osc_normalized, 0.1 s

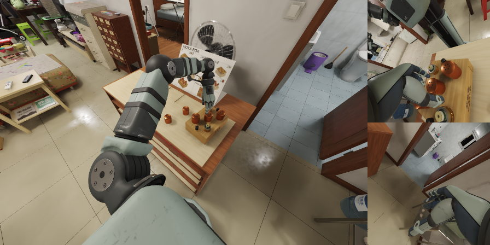R 345 -459 288, 1 -1 -100, 100 -4 1, 81, tips 13 -10 103, 18 89 104, 3 90 105, -11 90 102. L 525 284 151, 1 0 -100, 61 79 1, 36, tips 13 -6 104, 12 -73 105, 6 -36 62, -8 -34 55. Base. Head 43 52. Camera 110 52 616, 45 42 -79, 68 -73 0

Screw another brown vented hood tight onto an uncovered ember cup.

[0.000, 0.000, 0.000, 0.000, 0.000, 0.000, -1.00, 0.000, 0.000, 0.000, 0.000, 0.000, 0.000, 0.000, 0.000, 0.000, 0.000, 0.000, 0.000, -0.001, 0.048, 0.004, -0.009, -0.009, 0.200, 0.11, 0.000, 0.000, 0.000, 0.000, 0.000, 0.000, 0.000, 0.000, 0.000, 0.000, 0.000, 0.000, 0.000, 0.000, 0.000, 0.000, 0.000]
